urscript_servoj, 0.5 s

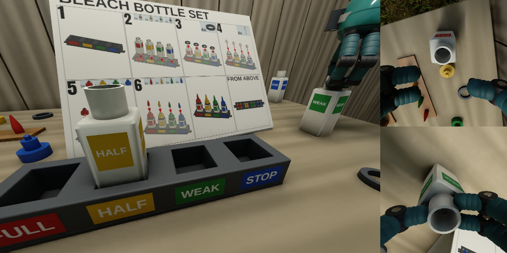R joints 118 87 -89 110 105 -82 -101, 476 -296 106, -3 3 -100, -84 55 4, 22, tips 0 -21 128, 12 17 130, -12 18 130. L joints 115 87 -84 46 -80 101 -19, 526 602 187, -3 0 -100, 100 -7 -3, 44, tips 0 31 129, 12 -30 130, -12 -30 130. Torso joints 390. Base. Head 0 25. Camera 189 0 148, 91 0 -42, 0 -100 0
servoj([2.0519, 1.5263, -1.5525, 1.9119, 1.8364, -1.4312, -1.7630]) # right
rq_move(211) # right
set_thumb([0.000, -0.021, 0.128]) # right
set_index([0.012, 0.017, 0.130]) # right
set_middle([-0.012, 0.018, 0.130]) # right
servoj([2.0008, 1.5255, -1.4614, 0.8021, -1.3922, 1.7576, -0.3344]) # left
rq_move(166) # left
set_thumb([0.000, 0.031, 0.129]) # left
set_index([0.012, -0.030, 0.130]) # left
set_middle([-0.012, -0.030, 0.130]) # left
set_torso([0.390])
set_base([0.000, 0.000, 0.0000])
set_head([-0.0007, 0.4285])

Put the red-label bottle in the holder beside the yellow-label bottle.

servoj([2.0769, 1.5168, -1.5327, 1.9481, 1.8528, -1.4553, -1.6995]) # right
rq_move(242) # right
set_thumb([0.000, -0.014, 0.126]) # right
set_index([0.012, 0.011, 0.128]) # right
set_middle([-0.012, 0.011, 0.128]) # right
servoj([2.0005, 1.5254, -1.4614, 0.8011, -1.3921, 1.7574, -0.3352]) # left
rq_move(165) # left
set_thumb([0.000, 0.032, 0.129]) # left
set_base([0.000, 0.000, 0.0001])
